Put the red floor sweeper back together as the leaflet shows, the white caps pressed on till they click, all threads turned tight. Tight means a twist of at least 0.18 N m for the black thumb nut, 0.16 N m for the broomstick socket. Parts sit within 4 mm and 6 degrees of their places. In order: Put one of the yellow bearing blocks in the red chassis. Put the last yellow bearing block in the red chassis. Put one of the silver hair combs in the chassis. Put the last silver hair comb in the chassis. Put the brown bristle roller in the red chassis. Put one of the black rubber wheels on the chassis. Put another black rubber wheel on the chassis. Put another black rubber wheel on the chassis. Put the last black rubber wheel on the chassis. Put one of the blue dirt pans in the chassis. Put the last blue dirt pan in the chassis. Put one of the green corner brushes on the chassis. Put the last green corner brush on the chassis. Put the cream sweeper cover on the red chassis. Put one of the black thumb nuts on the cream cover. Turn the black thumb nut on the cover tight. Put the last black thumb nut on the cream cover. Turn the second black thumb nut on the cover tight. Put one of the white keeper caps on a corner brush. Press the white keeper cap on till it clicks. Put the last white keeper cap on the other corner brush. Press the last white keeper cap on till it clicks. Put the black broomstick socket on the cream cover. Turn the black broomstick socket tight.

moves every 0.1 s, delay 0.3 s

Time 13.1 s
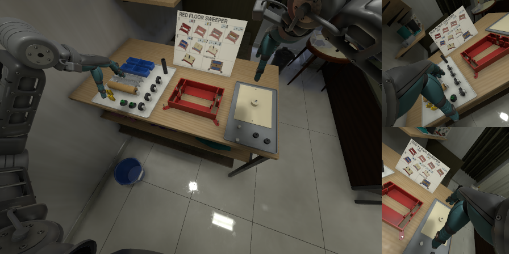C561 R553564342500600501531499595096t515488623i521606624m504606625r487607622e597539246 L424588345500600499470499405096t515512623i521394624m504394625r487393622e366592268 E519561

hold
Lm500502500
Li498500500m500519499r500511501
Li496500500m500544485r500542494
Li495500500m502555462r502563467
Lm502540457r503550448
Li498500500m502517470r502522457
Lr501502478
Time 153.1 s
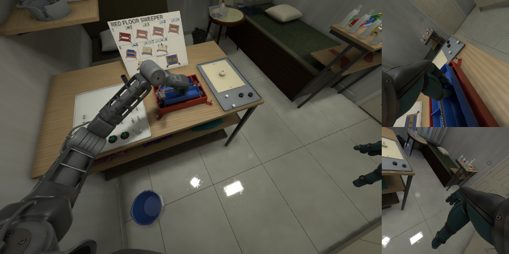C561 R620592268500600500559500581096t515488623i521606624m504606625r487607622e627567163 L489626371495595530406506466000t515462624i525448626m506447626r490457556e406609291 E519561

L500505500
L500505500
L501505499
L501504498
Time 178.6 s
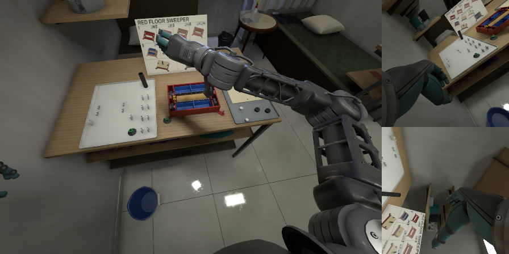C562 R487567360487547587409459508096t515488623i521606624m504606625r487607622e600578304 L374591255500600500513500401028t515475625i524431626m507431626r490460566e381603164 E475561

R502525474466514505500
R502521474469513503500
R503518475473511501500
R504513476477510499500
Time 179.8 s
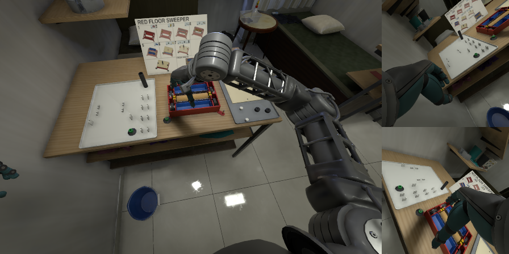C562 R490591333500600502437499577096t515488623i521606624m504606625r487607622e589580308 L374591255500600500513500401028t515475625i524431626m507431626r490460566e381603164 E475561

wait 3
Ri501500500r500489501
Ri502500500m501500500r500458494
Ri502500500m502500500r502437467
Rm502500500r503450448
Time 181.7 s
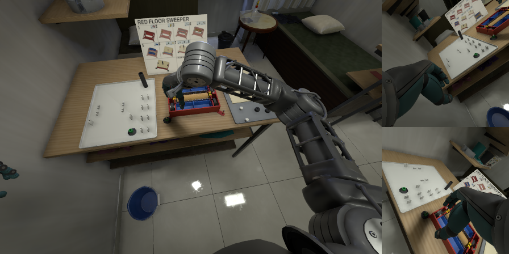C562 R479597331500600500437500578062t515508624i524582625m506586625r490540566e579583310 L374591255500600500513500401028t515475625i524431626m507431626r490460566e381603164 E475561

R456524494t500502500i500496500m500495500
R456524495t500502500m500497500
R457524495t500502500i500498500
R457524494t501511498i499495499m500494498r500500498e462505493
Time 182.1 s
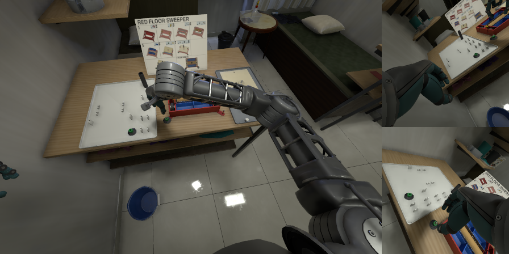C562 R459609328500600500437500578038t515519625i524572625m506573625r490540566e563587310 L374591255499600500513500401028t515475625i524431626m507431626r490460566e381603164 E475561

R457525494t500504499i500498499m500497499r500500499e462502492
R456524494t500499500i500501500m500501500r500500501
R457525495r500500501
R459526494
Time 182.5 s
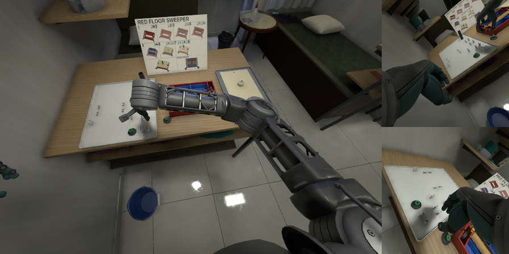C562 R443617326501600500437501578027t516527623i523568625m506569624r490540565e548589307 L374591255499600500513500401028t515475625i524431626m507431626r490460566e381603164 E475561

R464527495
R471527496
R481524498
R490520499
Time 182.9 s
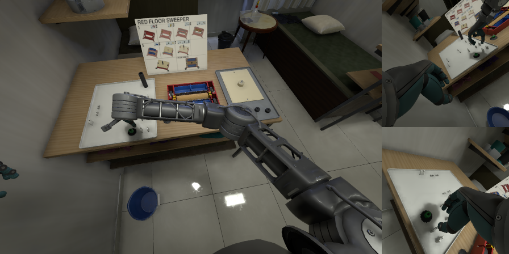C562 R426628324500600500437500578034t515523624i524571625m506571625r490540566e532591301 L374591255499600500513500401028t515475625i524431626m507431626r490460566e381603164 E475561

R497513500
hold
R500501500
hold
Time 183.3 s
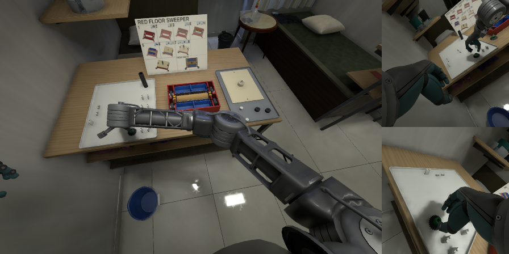C562 R420636324500600500437500578034t515522624i524571625m506571625r490540566e527594297 L374591255500600500513500401028t515475625i524431626m507431626r490460566e381603164 E475561

hold
R500502500
R500506499
R501511499
R501513498
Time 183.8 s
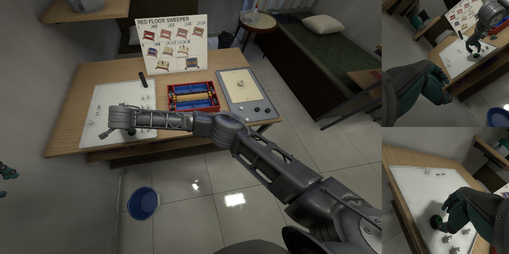C562 R420637324500600500437500578034t515522624i524571625m506571625r490540566e527594297 L374591255500600500513500401028t515475625i524431626m507431626r490460566e381603164 E475561

R501513499
R500511500
R499506500e499499500
R500502500
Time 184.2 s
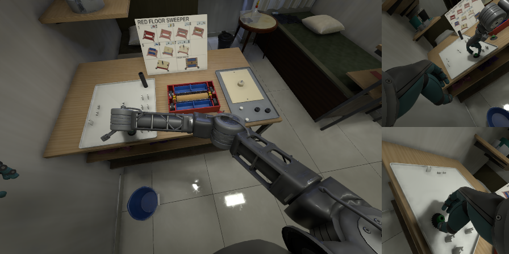C562 R421641323500600500437500578034t515522624i524571625m506571625r490540566e528597296 L374591255500600500513500401028t515475625i524431626m507431626r490460566e381603164 E475561

hold
Rt500501500
Rt500505500i500496500m500496500
hold
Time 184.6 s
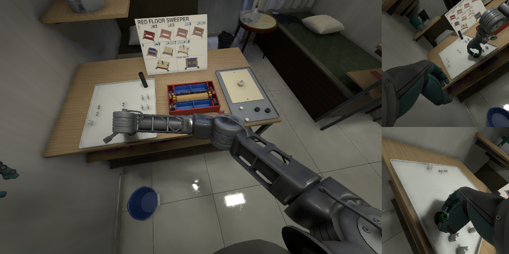C562 R421643323500600500437500578034t515522624i524571625m506571625r490540566e528597296 L374591255500600500513500401028t515475625i524431626m507431626r490460566e381603164 E475561

Rt500504500i500496500m500496500
Rt500504500i500496500m500496500
Ri500496500m500496500
Rt500503500i500496500m500496500
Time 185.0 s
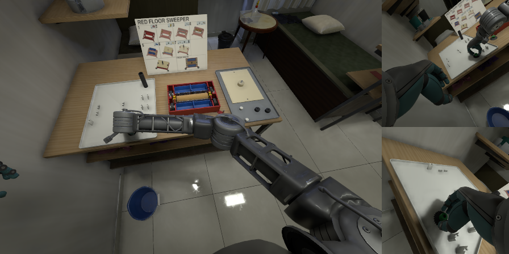C562 R421643323500600500437500578026t515527624i524567625m506568625r490540566e528597296 L374591255500600500513500401028t515475625i524431626m507431626r490460566e381603164 E475561

Rt500503500i500496500m500496500
Rt500503500i500496500m500496500
Rt499504500i500495500m500496500
Rt499499500i500495500m501500500
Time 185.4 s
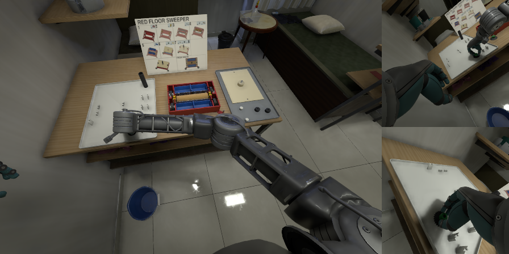C562 R421643323500600500437500578017t516531624i524562625m506563625r490540566e528597296 L374591255500600500513500401028t515475625i524431626m507431626r490460566e381603164 E475561

Rt500501500i500499500m500499500
Rt501506498i499499499m500497499r500500499
Rt502510498i499499499r500500497
Rt501507498
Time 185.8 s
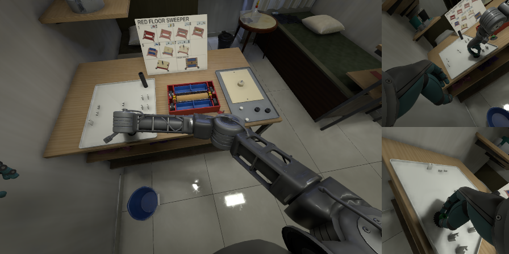C562 R421643323500600500437500578015t515530625i524558626m506561625r490540566e528597296 L374591255500600500513500401028t515475625i524431626m507431626r490460566e381603164 E475561

Ri500497499m500497499r500500497
Ri500496499r500500497
Rt500506499
Rr500501497
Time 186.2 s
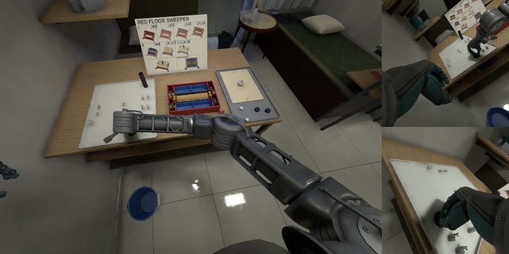C562 R421643323500600500437500578013t516532624i524559625m506561625r490540563e528597296 L374591255500600500513500401028t515475625i524431626m507431626r490460566e381603164 E475561

Rt500507498
R500494500m500496499r500501498
R500484500r500501498
R508473503500502500500t501507498m500496498
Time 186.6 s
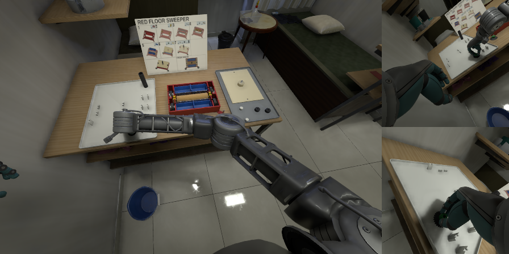C562 R421643323500600500437500578013t515532624i524559625m506561625r490541559e528597296 L374591255500600500513500401028t515475625i524431626m507431626r490460566e381603164 E475561

R519468506500504499500r500501499
R535470509500507499500t501508498r500501499
R548476512500509500500e540496519
R557485514500510500500t501509498i499496499e548499518
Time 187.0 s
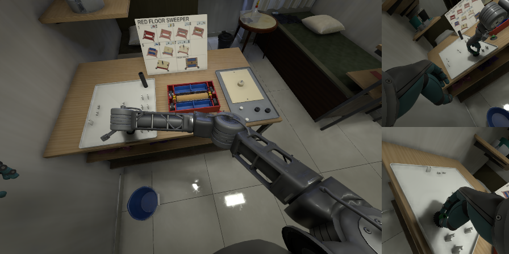C562 R423636324500600500438500579013t515532624i524559625m507560625r490542558e530594299 L374591255499600500513500401028t515475625i524431626m507431626r490460566e381603164 E475561

R560491515499511500500r500500499e550502514
R560495514499511499500m499495498e549502510
R560496514499511499500e549501507
R559495514500511500500e549500504
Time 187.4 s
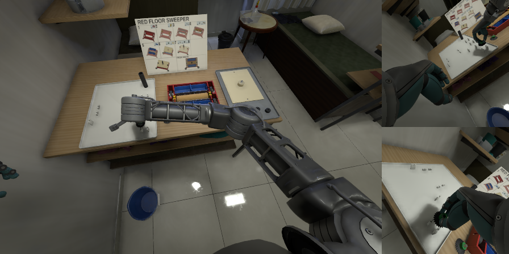C561 R451631330500600500450500587012t515533624i524559626m507561625r490543557e554598307 L379596255500600501513501401028t515475625i524431626m507431626r490460566e387607164 E475561

R560495515500511500500e549500501
R560495515500511499500e549497499
R560495515499511499500
R559495514499511499500
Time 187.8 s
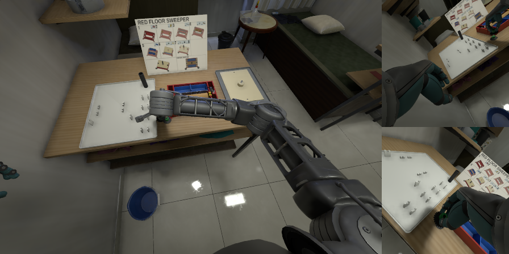C562 R467625334500600500463500593012t515533624i524559626m506560625r490543556e569594308 L374591255500600501513501401028t515475625i524431626m507431626r490460566e381603164 E475561

R559495514500511500500
R559495515500511500500
R560495515500511499500e546489485
R559494515500511499500e546485483
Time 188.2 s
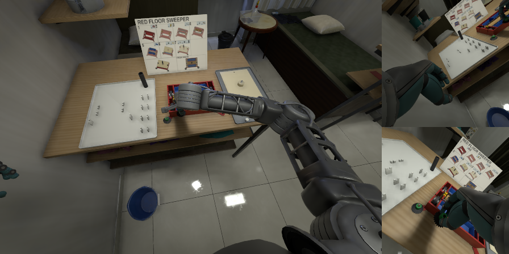C561 R497627340500600500478500598012t515533624i524559626m506560625r490543556e595597306 L379596255500600500513500401028t515475625i524431626m507431626r490460566e387608164 E475561

R559495514500511500500e542484481
R559499514499511500500e541485478
R559504514500511499500t501508498i499495498m500496499
R550513512500509499500
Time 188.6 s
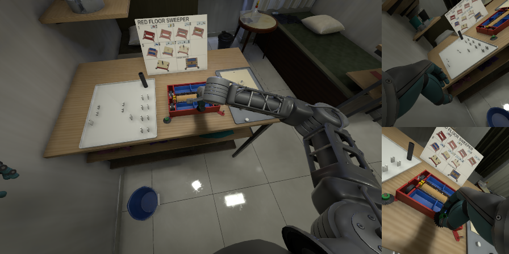C562 R516620346500600500493500600012t515533624i524559626m506560625r490543556e608587298 L374591255500600501513501401028t515475625i524431626m507431626r490460566e381603164 E475561

R538524509500507500500
R523528506500505500500
R511525503
R502517501
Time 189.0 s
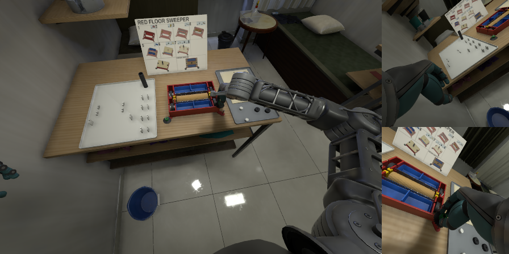C562 R540625351500600500509500600012t515533624i524559625m506560625r490543556e622583289 L374591255500600500513500401028t515475625i524431626m507431626r490460566e381603164 E475561

hold
hold
hold
hold
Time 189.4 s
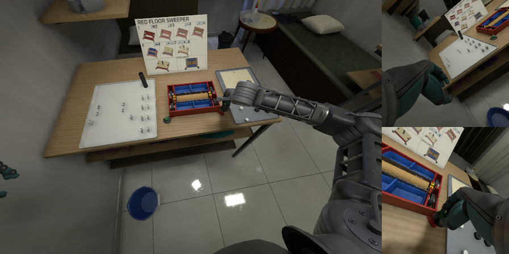C562 R543632352500600500511500599012t515533624i524559625m506560625r490543556e623584287 L374591255500600500513500401028t515475625i524431626m507431626r490460566e381603164 E475561

R500500499
R500502499
R501504499
R500505498
R500505499
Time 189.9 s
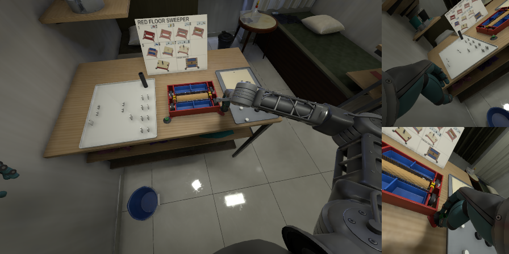C562 R543633352500600500511500599012t515533624i524559625m506560625r490543556e623584287 L374591255500600500513500401028t515475625i524431626m507431626r490460566e381603164 E475561

R500504500
R500503500
R500503500
R500504500
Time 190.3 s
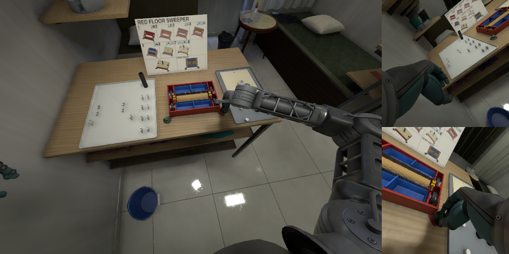C562 R543635352500600500511500599012t515533624i524559625m506560625r490543556e623584287 L374591255500600500513500401028t515475625i524431626m507431626r490460566e381603164 E475561

R500505500
R500506499
R500506499
R500506500
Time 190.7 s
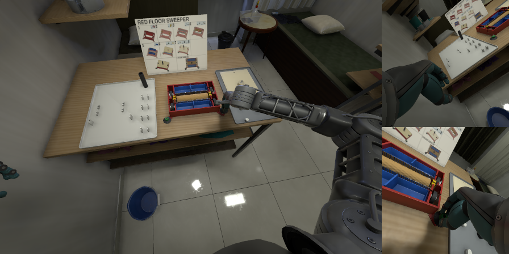C562 R543636352500600500511500599012t515533624i524559625m506560625r490543556e623584287 L374591255500600500513500401028t515475625i524431626m507431626r490460566e381603164 E475561

R500506501
R500506500
R500506500
R500506500
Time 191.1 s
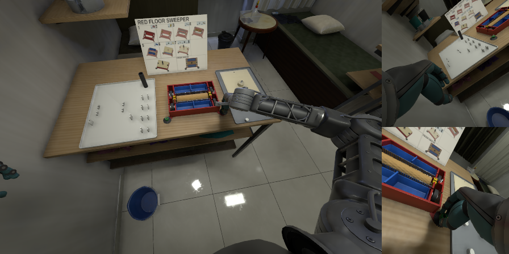C562 R543639352500600500511500599012t515533624i524559625m506560625r490543556e623585287 L374591255500600500513500401028t515475625i524431626m507431626r490460566e381603164 E475561

R500506500
R500506500
R500506500
hold
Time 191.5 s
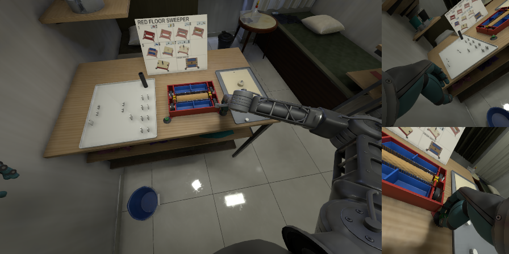C562 R543641352500600500511500599012t515533624i524559625m506560625r490543556e623586287 L374591255500600500513500401028t515475625i524431626m507431626r490460566e381603164 E475561

hold
hold
Rt501504499i499498499m500498499
Rt500501500i500499500m500499500
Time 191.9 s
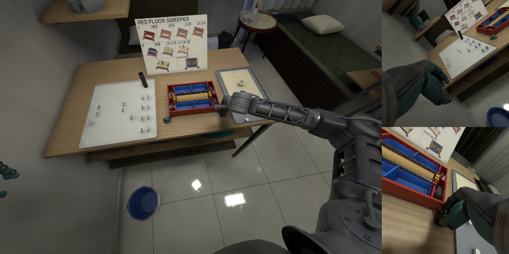C562 R543643352500600500511500599012t515533624i524559625m506560625r490543556e623586287 L374591255500600500513500401028t515475625i524431626m507431626r490460566e381603164 E475561

Rt500498500i500502500m500502500
Rt500496500i500504500m500504500
Rt500493500i500509500m500509500r500499502
Rm500507500r500499505
Rt500497500r500498506
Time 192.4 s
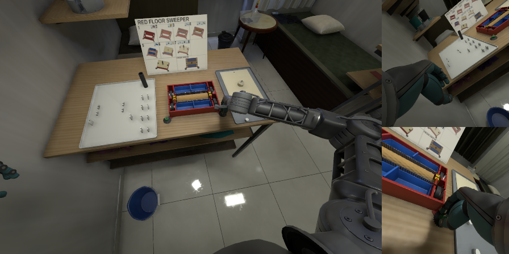C562 R543643352500600500511500599015t515531625i524560625m506561626r490543556e623586287 L374591255500600500513500401028t515475625i524431626m507431626r490460566e381603164 E475561

Rr500498506
Rr500499505
Rm501500500
R501494501t500489500i500511500m501511500
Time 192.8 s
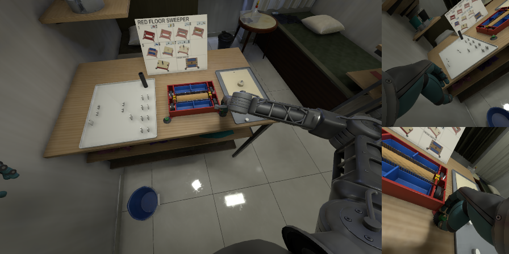C562 R543643352500600500511500599029t515525625i524568625m506569626r490541561e623586287 L374591255500600500513500401028t515475625i524431626m507431626r490460566e381603164 E475561

R502483503t500487500i500513500m500513500r500500501
R509475514
R519475530
R528480545
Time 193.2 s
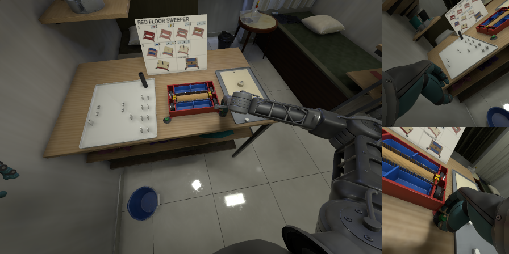C562 R543640352500600500511500599046t515517625i524577626m506578626r490540566e623585287 L374591254500600500513500401028t515475625i524431626m507431626r490460566e381603164 E475561

R532486553
R534490556e494496507
R535493556
R535494557
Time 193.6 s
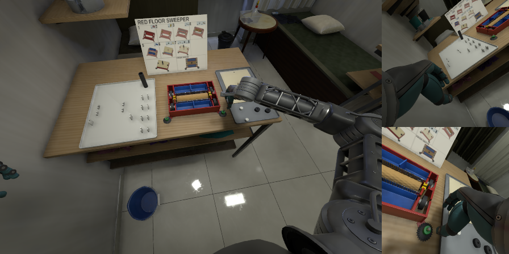C562 R553631368500600500511500599055t515512625i524581625m506582626r490540566e623583287 L374591255500600500513500401028t515475625i524431626m507431626r490460566e381603164 E475561

R535495557
R533497554501499500500
R531502549
R524509539
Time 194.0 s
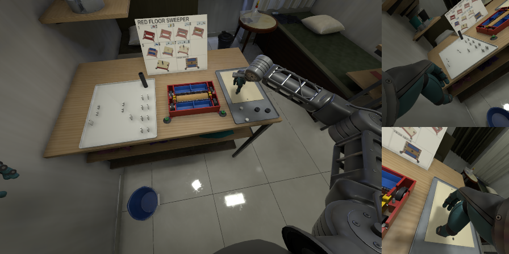C562 R566629388500600499511501599055t515512625i524581625m506582626r490540566e617583292 L374591255500600500513500401028t515475625i524431626m507431626r490460566e381603164 E475561

R515515524
R507515511
R502509503
R500503501
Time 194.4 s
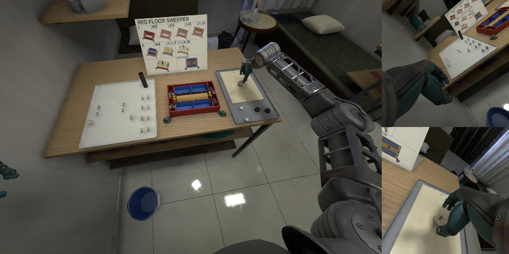C562 R578631408500600499510501600055t515512625i524581625m506582626r490540566e608585298 L374591255499600500513500401028t515475625i524431626m507431626r490460566e381603164 E475561

hold
hold
R500505499
R500509498
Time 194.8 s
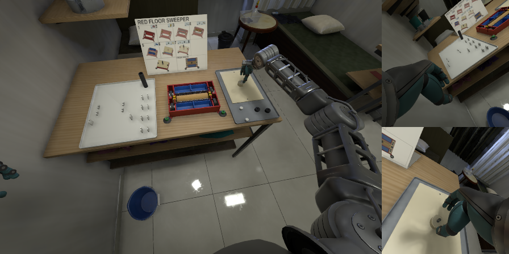C562 R579633409500600500510500600055t515512625i524581625m506582626r490540566e607586299 L374591255500600500513500401028t515475625i524431626m507431626r490460566e381603164 E475561

R499513498
R499514498
R500516499
R500515500
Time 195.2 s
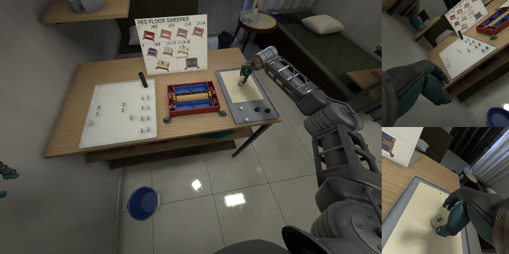C562 R579636408500600500510500600055t515512625i524581625m506582626r490540566e608587298 L374591255500600500513500401028t515475625i524431626m507431626r490460566e381603164 E475561

R500512500
R500509500e499499502
R500506500
hold
